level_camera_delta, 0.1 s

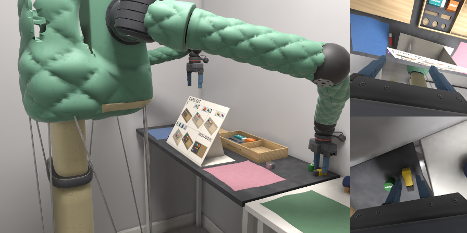R 614 507 1255, 0 100 0, 32 0 -95, 36. L 106 202 1727, 0 100 0, 43 0 -90, 110. Base. Camera 537, 0 21 98, 100 1 0

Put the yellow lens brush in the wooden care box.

R500503500500500500500 L500500500 B500500500
